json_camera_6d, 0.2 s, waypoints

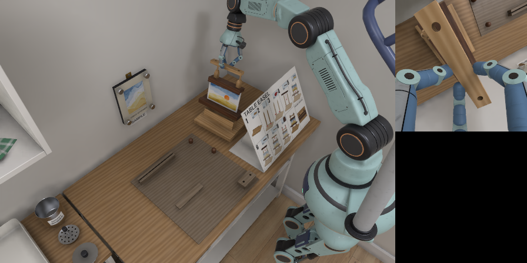R 123 -292 1290, -15 82 55, -98 -19 1, 27, tips 0 -20 144, 23 13 146, -16 6 143. Base. Camera 1862, -2 -68 -73
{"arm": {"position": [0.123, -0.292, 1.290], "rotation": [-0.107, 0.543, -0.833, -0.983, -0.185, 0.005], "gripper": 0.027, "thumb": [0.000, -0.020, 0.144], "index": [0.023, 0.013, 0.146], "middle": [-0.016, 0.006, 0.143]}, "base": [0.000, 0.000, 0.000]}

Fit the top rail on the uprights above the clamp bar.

{"arm": {"position": [0.134, -0.298, 1.306], "rotation": [-0.119, 0.552, -0.825, -0.981, -0.194, 0.013], "gripper": 0.012, "thumb": [0.000, -0.016, 0.143], "index": [0.011, 0.005, 0.141], "middle": [-0.010, 0.006, 0.141]}, "base": [0.000, 0.000, 0.000]}
